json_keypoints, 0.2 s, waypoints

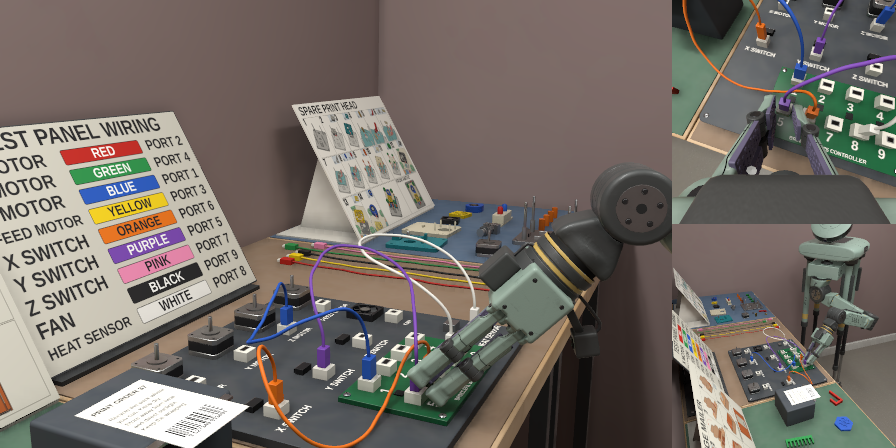R 810 159 898, 64 -27 -72, -38 -92 0, 21. Base. Camera 1065 800 1199, -23 -95 -22, -97 23 0
{"arm": {"points": [733.2, 191.5, 984.1, 818.3, 178.2, 898.1, 802.5, 140.4, 898.1]}, "base": [0.0, 0.0, 0.000]}

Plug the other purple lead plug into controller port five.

{"arm": {"points": [731.8, 191.0, 983.3, 818.3, 178.8, 898.3, 802.3, 139.6, 898.2]}, "base": [0.0, 0.4, 0.000]}
